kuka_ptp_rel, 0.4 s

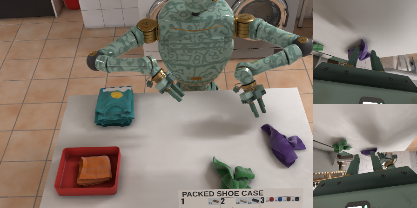R joints 94 56 -71 128 -112 63 157, 491 -88 181, 33 67 -67, -94 27 -20, 32. L joints 111 53 -108 131 89 -116 155, 508 278 74, 50 36 -79, -58 82 0, 33. Torso joints 208. Base. Camera 1807 -70 1455, -71 -7 -71, -2 100 -8

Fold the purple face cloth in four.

R: PTP_REL {A1 -18.75, A2 -4.04, A3 18.87, A4 6.07, A5 -13.38, A6 8.07, A7 13.95}
R: GRIP(28.9)
L: PTP_REL {A1 -1.52, A2 -1.96, A3 -2.11, A4 -1.17, A5 -2.63, A6 -2.55, A7 6.27}
